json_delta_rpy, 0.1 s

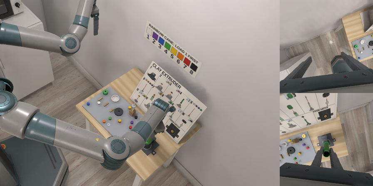R 678 -424 163, 0 0 -100, -22 -98 0, 27. L 675 308 310, 0 0 -100, 0 -100 0, 128. Base. Camera 146 -857 1434, 39 44 -81, 85 -51 13

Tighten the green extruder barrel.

{"right": {"rotation": {"roll": 0.0, "pitch": 0.0, "yaw": -11.4}, "grip": 0.17}}
